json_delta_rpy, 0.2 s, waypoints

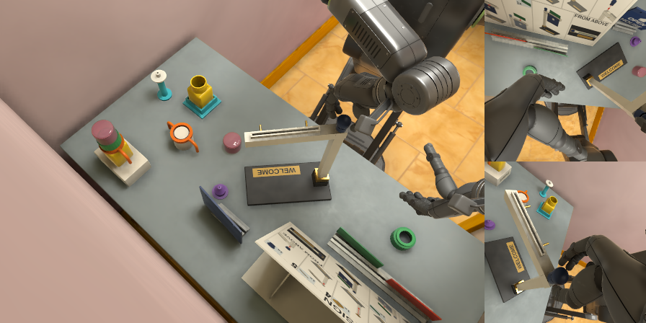R 399 41 1173, -3 8 -100, -25 -97 -6, 35, tips 15 22 124, 24 71 126, 6 71 126, -10 40 66, -22 39 60. L 421 218 1165, -55 -70 -44, -45 -20 87, 96, tips 15 12 123, 21 -106 124, 4 -106 125, -13 -107 122, -28 -104 102. Base. Camera 852 111 1826, -34 -26 -90, -59 81 0

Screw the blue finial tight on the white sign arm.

{"right": {"position": {"x": 1.4, "y": -0.6, "z": 0.0}, "rotation": {"roll": 0.3, "pitch": -2.6, "yaw": 30.0}, "grip": 0.37, "thumb": {"thumb_x": -0.1, "thumb_y": 0.1, "thumb_z": 0.0}, "index": {"index_x": 0.0, "index_y": 0.6, "index_z": 0.0}, "middle": {"middle_x": 0.0, "middle_y": 0.7, "middle_z": 0.0}, "ring": {"ring_x": 0.0, "ring_y": 0.0, "ring_z": 0.2}, "little": {"little_x": 0.2, "little_y": 0.0, "little_z": 0.0}}, "left": {"position": {"x": 0.6, "y": -0.7, "z": -0.1}, "rotation": {"roll": 0.0, "pitch": 0.1, "yaw": 0.0}}, "base": {"forward": 0.0, "left": -0.1, "turn_left": 0.0}}
